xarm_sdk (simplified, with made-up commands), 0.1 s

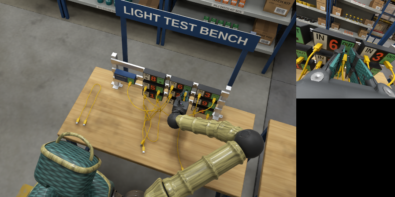R 803 -416 1121, 94 -22 -27, -23 -97 -1, 15. Base. Camera -191 -264 2591, 54 4 -84, 11 -99 3
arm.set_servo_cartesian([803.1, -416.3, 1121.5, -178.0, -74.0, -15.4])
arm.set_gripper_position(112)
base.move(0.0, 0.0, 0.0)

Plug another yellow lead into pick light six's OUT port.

arm.set_servo_cartesian([807.1, -418.3, 1123.0, -177.7, -73.5, -15.6])
arm.set_gripper_position(44)
